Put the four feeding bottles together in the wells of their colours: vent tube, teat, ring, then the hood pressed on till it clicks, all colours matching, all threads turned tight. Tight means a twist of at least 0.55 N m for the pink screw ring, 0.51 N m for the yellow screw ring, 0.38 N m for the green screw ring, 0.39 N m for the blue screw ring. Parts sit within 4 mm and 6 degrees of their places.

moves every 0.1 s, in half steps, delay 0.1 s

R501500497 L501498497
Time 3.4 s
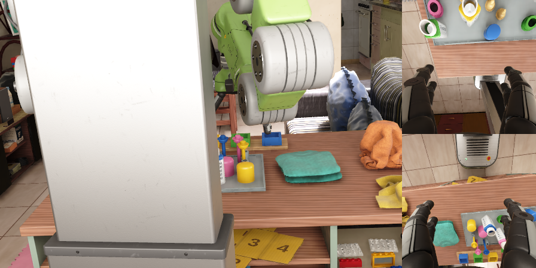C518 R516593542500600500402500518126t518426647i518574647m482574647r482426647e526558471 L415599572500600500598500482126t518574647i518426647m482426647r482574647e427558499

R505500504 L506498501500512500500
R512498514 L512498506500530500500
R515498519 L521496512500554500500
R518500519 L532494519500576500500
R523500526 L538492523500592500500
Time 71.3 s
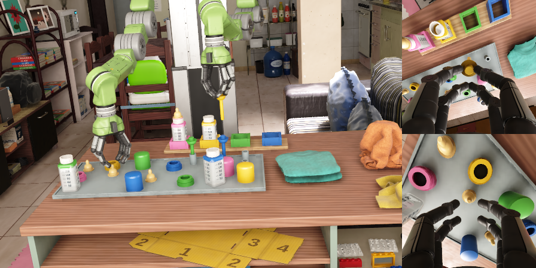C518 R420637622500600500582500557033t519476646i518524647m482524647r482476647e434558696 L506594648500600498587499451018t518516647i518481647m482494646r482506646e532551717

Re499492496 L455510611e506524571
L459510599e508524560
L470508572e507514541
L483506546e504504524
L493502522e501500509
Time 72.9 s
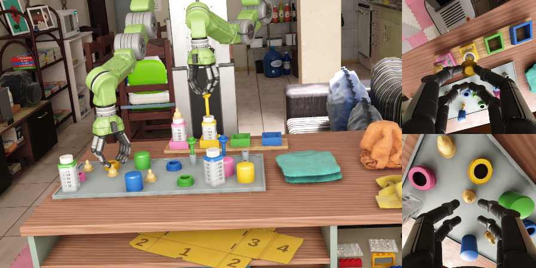C518 R420637621500600500582500557033t519476646i518524647m482524647r482476647e434558696 L496600674500600500587500451018t518516647i518481647m482494646r482506646e534558737

L502572503
L502568503
L502554503
L501536502
L501522502
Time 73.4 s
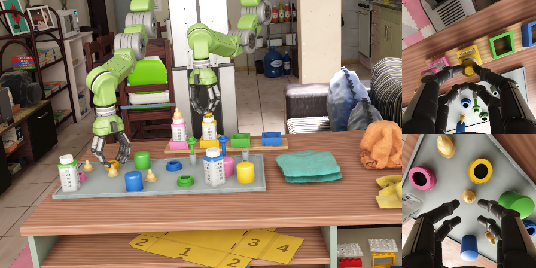C518 R420637621500600500582500557033t519476646i518524647m482524647r482476647e434558696 L496616674500600500587500451018t518516647i518481647m482494646r482506646e535567739

L502510503
hold
hold
hold
R502508503t500505500i500494500m500495500r500505500 Lt500492496i500513495m500509495r500491495
R502518503 L499500503500498500500t500499498i500506497m500498498r500502498
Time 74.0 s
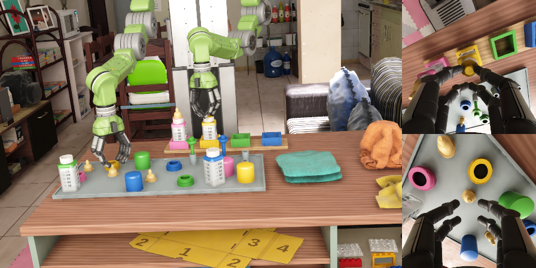C518 R420637621500600500582500557033t519476646i518524647m482524647r482476647e434558696 L496618674500600500587500451018t518516647i518481647m482494646r482506646e536568740

R502520503i500494500m500495500r500505500 Lt500506500i500497500m500486501r500514501
R501516502t500505500i500494500m500495500r500505500 L501496502t500508500i500494500m500482501r500518501
R502510503i500494500m500495500r500505500 L501494502t500508501i500492501
R501504502t500504500i500494500m500495500r500505500 L501490502500498500500i500495500
R501502502t500504500i500494500m500495500r500505500 L507476500500496500500t500502500i500498500m500496500r500504500
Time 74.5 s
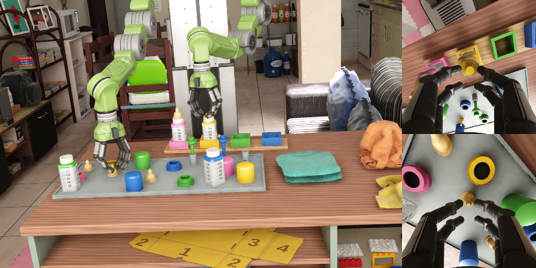C518 R421641622500600500582500557017t519483646i518516647m482517647r482483647e434559695 L496618674500600500588500452030t518523646i518477646m482479646r482521646e536568740

Rt500504500i500494500m500495500r500505500 L518462495500494500500
Rt500504500i500494499m500495500r500505500 L550468478500484500500
Rt499500500i500499499m500495500r500505500 L582480460500474500500e511496485
Rt500499500m500495500r500505500e499500498 L599498453500468500500e514506481
Rm500495500r500505500 L602512451500466500500
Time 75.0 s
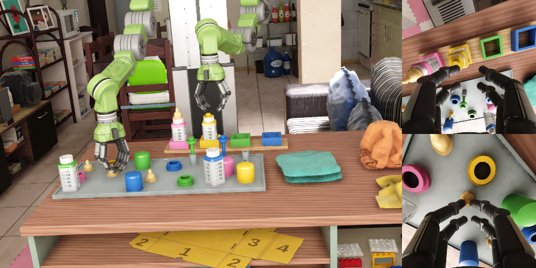C518 R421642622500600500582500557008t519486647i518511647m482510647r482490647e434559695 L506611669500600500593500463034t518525646i518475646m482475646r482525646e537565738

Rt500502499i500498499m500499499r500501499 L605516452499466498500
Rt500506498i500492497m500495497r500505497 L604518453499466498500
Rt500510496i500487494m500489494r500511494 L602520454499466498500
R501492502t500511496i500484493m500486494r500514494 L599524453499468498500
R502472503 L585538458499472498500
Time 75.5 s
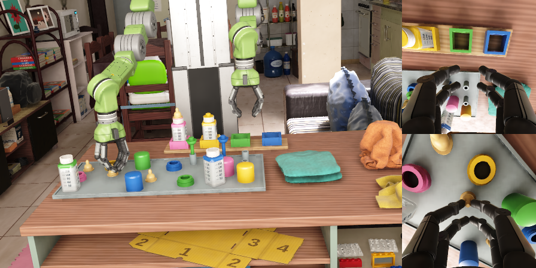C518 R421642622500600500582500557007t519487646i518510646m482506645r482494645e434559695 L533616656499600501600501494034t518525646i518475646m482475646r482525646e542567731

R503448505m500488494r500512494 L566548469498478497500
R511416509t500509496 L537544484498488497500
R521392517 L514530495
R539386529 L504516502
R560400541
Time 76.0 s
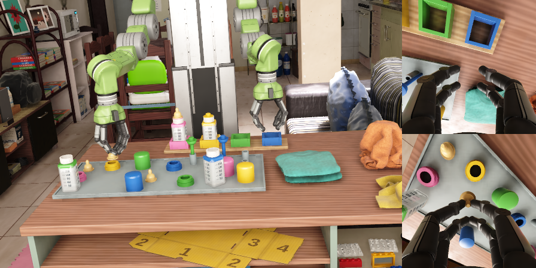C518 R423625623500600499582501557006t519488646i518510646m482506645r482495645e436557700 L548626648500600501599500511034t518525646i518475646m482475646r482525646e545570725

R581428554
R599456563 L498498501
R607480567e539508556
R608494569e537508557 Le501502497
R608500571
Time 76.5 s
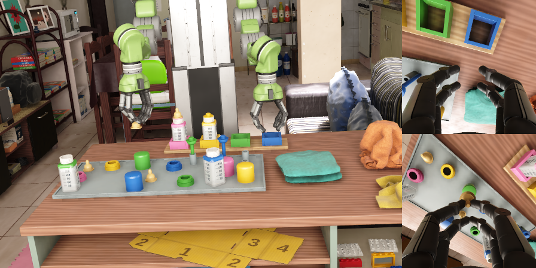C518 R445608637500600499582501557006t519488646i518510646m482506645r482495645e445557714 L548627648500600500599500510034t518525646i518475646m482475646r482525646e545570725

R609504573 L499500503
R608502571502502499500
R608502571
R608502571
R607500570
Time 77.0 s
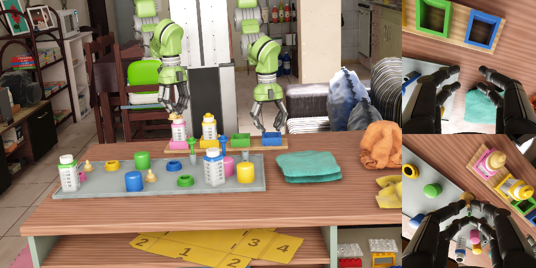C518 R474608655499600499583501556006t519488646i518510646m482506645r482495645e454561728 L548627648500600500599500510034t518525646i518475646m482475646r482525646e545570725

R603500568
R591502561
R565502545
R538500527
R516500513
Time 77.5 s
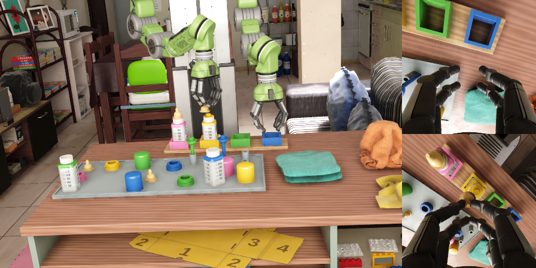C518 R499608670499600499583501556006t519488646i518510646m482506645r482495645e459564734 L548627648500600500599500510034t518525646i518475646m482475646r482525646e545570725

R503500505
hold
R499498503
R499498503
hold
hold
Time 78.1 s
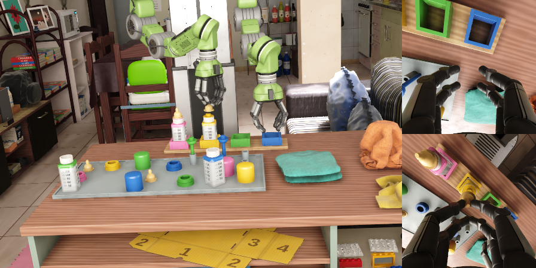C518 R502608672500600500583500557006t519488646i518510646m482506645r482495645e460564734 L548627648500600500599500510034t518525646i518475646m482475646r482525646e545570725

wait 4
L498498501
L496498501
hold
hold
hold
R494508512502500496500
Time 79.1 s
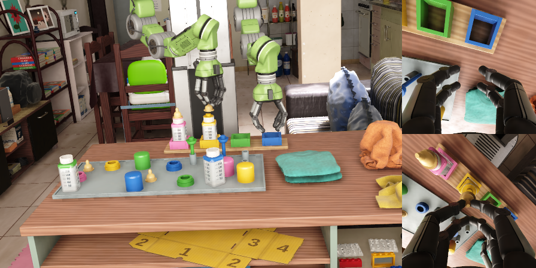C518 R502608672500600500582500557006t519488646i518510646m482506645r482495645e460564734 L547627648500600500599500510034t518525646i518475646m482475646r482525646e545570725

R491518518505500494500
R493520515
R496516508
R498514504
R498512501
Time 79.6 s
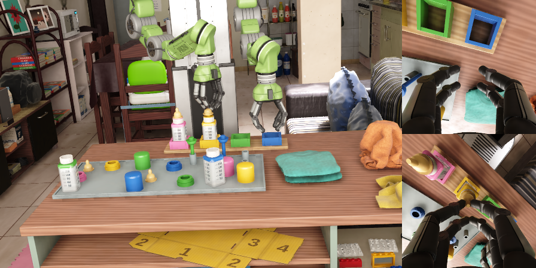C518 R501613675503600502582496556006t519488646i518510646m482506645r482495645e458566736 L547627648500600500599500510034t518525646i518475646m482475646r482525646e545570725

hold
hold
hold
hold
Rt500504498i500492496m500494497r500506497 L501486484
Rt500499500i500499500m500499500r500501500 L502470464
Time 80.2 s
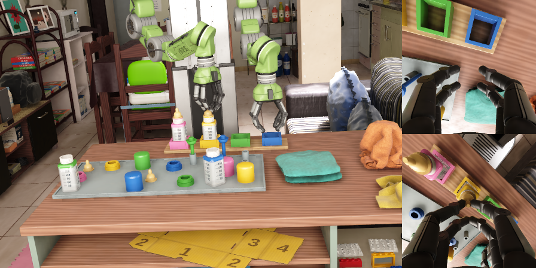C518 R501614674503600502582497556006t519488646i518510646m482506645r482495645e458567736 L547627648500600500599500510034t518525646i518475646m482475646r482525646e545570725

Ri500501500m500501500r500499500 L501456446
R500498500502498499500t500499500i500502500m500501500r500498500 L501452438
R498496501t500499500i500502500m500502500r500498500 L502460450500498500500
R498490501t500497500i500503500m500503500r500498500 L501474470
R491472501t500492500i500509500m500512500r500488500 L499486488
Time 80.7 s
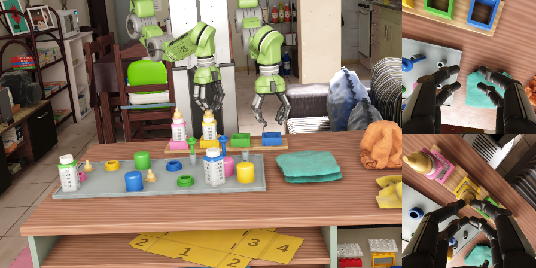C518 R501613674503600503582496557010t519486646i518512646m482508646r482492646e458567736 L548617635500600501599500511034t518525646i518475646m482475646r482525646e545563711

R477456494498504501500t500487500i500514500m500517501r500483501
R440464473498510501500t500483500i500518500m500521501r500478501
R407482453500516500500t500482500i500519500m500521501r500479501 L498498504
R388498444501520502500t500486500i500516500m500517500r500483500e476488483
R384508441499520503500t500493500i500510500e475492478
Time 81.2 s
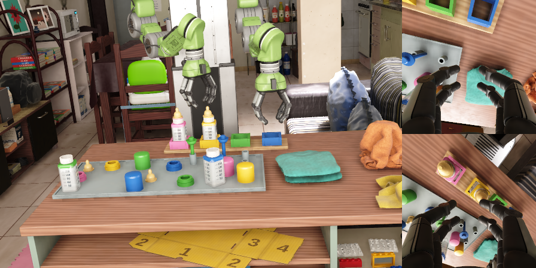C518 R489606669503600502586496551047t519467647i518530647m482529647r482471647e455563735 L548616633500600500599500511034t518525646i518475646m482475646r482525646e545562710

R385514443499520503500e477500474
R384514444498520504500e476502468
R385512443498520504500e474498462
R385512443498520504500
R385512443497518502500
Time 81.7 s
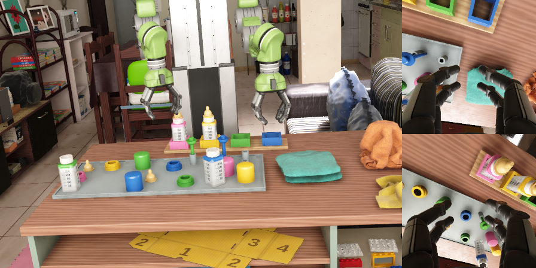C518 R458609653502600502594497534064t519460647i518540647m482540647r482460647e448562727 L548616633500600500599500511034t518525646i518475646m482475646r482525646e545562710

R385512443497518502500
R385514443499520503500
R387514442499520503500
R387512442497520502500
R385512443495520503500
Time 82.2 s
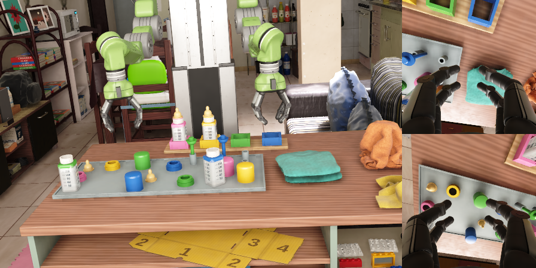C518 R426613638502600502599498517064t519460647i518540647m482540647r482460647e438560712 L548616633500600500599500511034t518525646i518475646m482475646r482525646e545562710

R387514442497520502500
R391518444497520502500
R405538451497518502500
R428558462498514504500
R459552480
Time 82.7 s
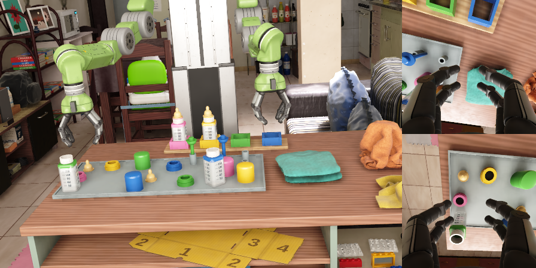C518 R397620623501600501600499499064t519460647i518540647m482540647r482460647e423551695 L548616633500600500599500511034t518525646i518475646m482475646r482525646e545562710

R485536493
R503518501
hold
hold
R501498502
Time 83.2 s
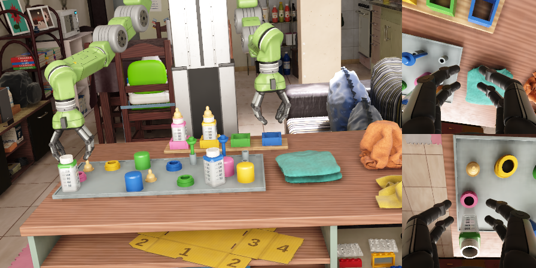C518 R391629620500600501600500496064t519460647i518540647m482540647r482460647e419549690 L548616633500600500599500511034t518525646i518475646m482475646r482525646e545562710

hold
hold
hold
hold
R503494505 L502498503
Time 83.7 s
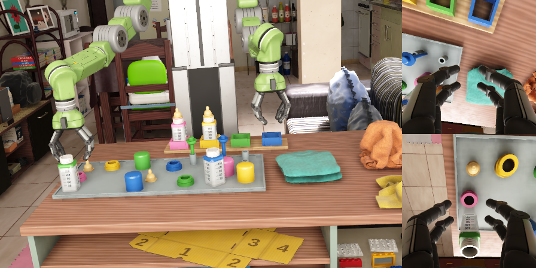C518 R391629620500600500600500496064t519460647i518540647m482540647r482460647e419549690 L548616633500600500599500511034t518525646i518475646m482475646r482525646e545562710

L505498504
R503496505
R503498505 L501500502
hold
hold
R502502503 L499502503
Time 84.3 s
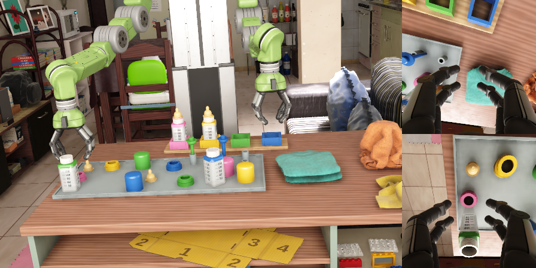C518 R391629620500600500600500496064t519460647i518540647m482540647r482460647e419549691 L548616633500600500599500511034t518525646i518475646m482475646r482525646e545562710

R502516503e498510497 L502516503e501520497
R502532503e498528497 L502534503e501538497
R501542504e499538498 L501544502e501544497
R501540502e498538497 L500542500e501540497
R501532502e499536498 L501532502e501536497
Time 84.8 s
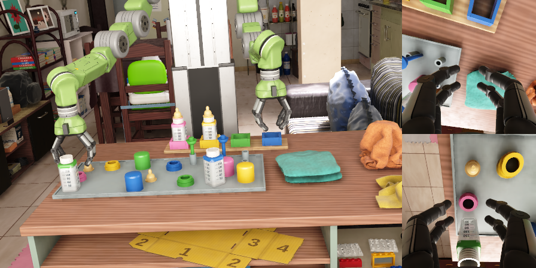C518 R392635620500600500600500496064t519460647i518540647m482540647r482460647e419555690 L548622633500600500599500511034t518525646i518475646m482475646r482525646e545569710

R502516503 L501516504e501522497
R501502504
hold
L501500502
hold
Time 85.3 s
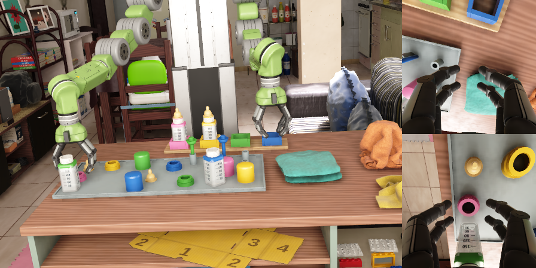C518 R391640620500600500600500496064t519460647i518540647m482540647r482460647e419560690 L548627633500600500599500511034t518525646i518475646m482475646r482525646e545574710

Rt500501500i500499500m500499500r500501500 Lt500501500i500498500m500498500r500502500
R502506503t500505500i500495500m500495500r500505500 L497484499t500507500i500493500m500493500r500507500
R505516504 L489460495t500512500i500487500m500487500r500513500
R506520505497500499500t500505500i500495500m500495500r500505500 L461450478t500513500i500487500m500487500r500513500
R503516505t500505500i500495500m500495500r500505500 L429454457
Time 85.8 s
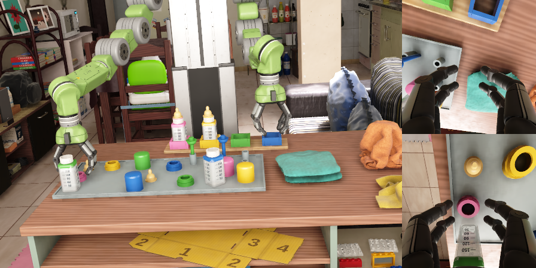C518 R392642620500600500600500496057t519464647i518537647m482536647r482464647e419560690 L547623632500600500599500511046t518531646i518469647m482470647r482530647e545572709

R499514503t500505500i500495500m500495500r500505500 L407468443
R500510500t500505500i500495500m500495500r500505500 L396484438
R501506502t500505500i500495500m500495500r500505500 L394502435
R502504503t500505500i500495500m500495500r500505500 L398512437
Rt500505500i500495500m500495500r500505500 L417538450
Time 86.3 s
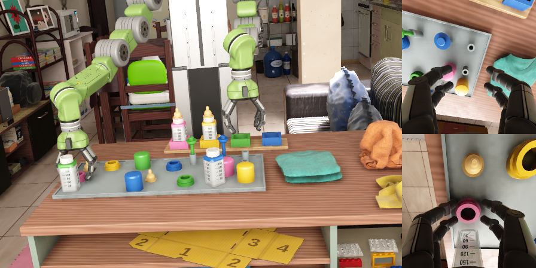C518 R392646620500600499600500496043t519471647i518530647m482530647r482470647e419561690 L523617617501600501599499511063t518540646i518461646m482461646r482539646e534560693

Rt500505500i500495500m500495500r500505500 L441568468
Rt500501500i500499500m500499500r500501500 L469570483
Rt500506498i500491497m500491497r500509497 L491550494
Rt500511496i500483495m500483495r500516495 L500528500
Rt500515495i500479493m500478493r500521493
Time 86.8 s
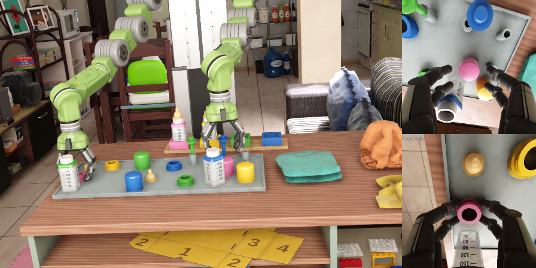C518 R392646620500600499600500496037t519474647i518527647m482527647r482474647e419561690 L508631609501600501599499511063t518540646i518461646m482461646r482539646e526555683

R505478507
R505452507500498500500m500481494
R511422509500490500500 L503498505
R521392512500478500500
R539384522501456502500r500519494
